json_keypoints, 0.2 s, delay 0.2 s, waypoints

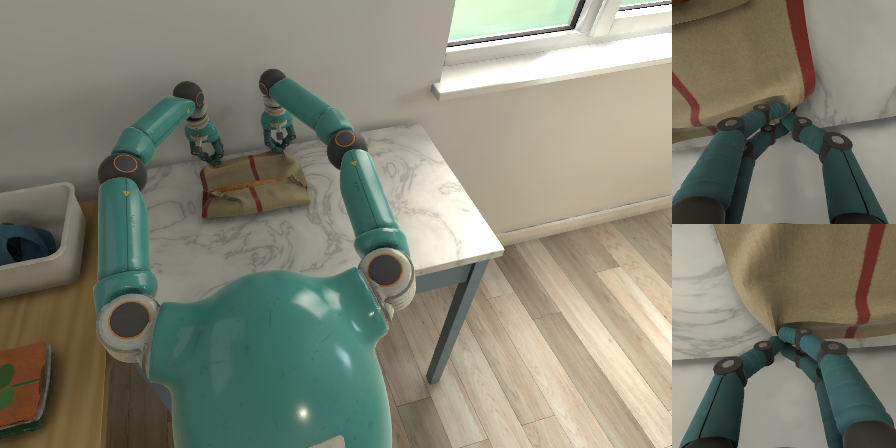R 723 -99 897, 17 0 -99, -2 100 0, 0, tips 0 -9 146, 12 2 146, -12 3 148. L 709 103 893, 14 -4 -99, 23 97 -1, 0, tips 0 6 145, 12 -5 146, -12 1 146. Base. Camera -365 -31 1748, 65 -14 -75, -22 -98 0
{"right": {"points": [702.6, -99.4, 1014.9, 723.3, -109.1, 896.6, 722.9, -89.1, 896.6], "thumb": [0.0, -8.9, 146.1], "index": [11.5, 2.2, 145.9], "middle": [-11.5, 3.4, 148.1]}, "left": {"points": [692.9, 108.5, 1011.3, 711.8, 112.8, 892.4, 707.2, 93.4, 892.7], "thumb": [0.0, 6.3, 145.4], "index": [11.5, -4.8, 146.0], "middle": [-11.5, 0.7, 146.4]}, "base": [0.0, 0.0, 0.000]}

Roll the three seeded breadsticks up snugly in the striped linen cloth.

{"right": {"points": [679.2, -99.5, 1045.6, 698.0, -108.6, 927.0, 697.6, -88.6, 927.1], "thumb": [0.0, 0.2, 142.1], "index": [11.5, -1.1, 144.7], "middle": [-11.5, -5.7, 144.0]}, "left": {"points": [671.9, 106.8, 1044.5, 690.7, 111.1, 925.7, 686.1, 91.6, 925.9], "thumb": [0.0, -1.1, 142.2], "index": [11.5, 0.3, 143.8], "middle": [-11.5, 5.7, 143.9]}, "base": [-0.5, 0.0, 0.000]}
